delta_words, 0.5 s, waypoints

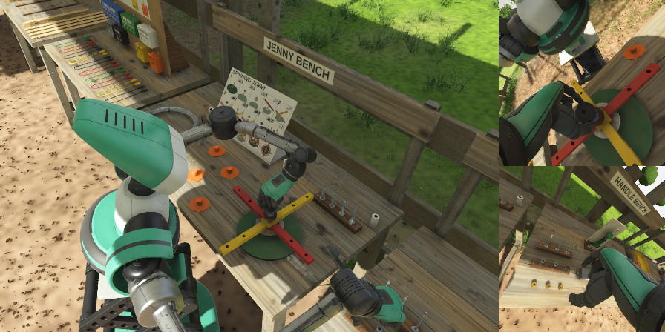R 279 798 376, 1 100 0, 95 0 31, 42, tips 15 7 125, 15 86 125, 6 43 74, -10 41 65, -21 39 59. L 75 921 822, 0 100 0, 91 0 42, 27, tips 16 -18 124, 16 -75 126, 7 -45 63, -10 -42 56, -22 -42 51. Base. Camera 1081, 0 67 74, 100 0 0

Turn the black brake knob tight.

R right 0 close 1t500500500i500500500m500500500r500500500l500500500 L away 1 ccw 60 open 9t500506500i499493500m500501506r500501506l500501503 B500500500
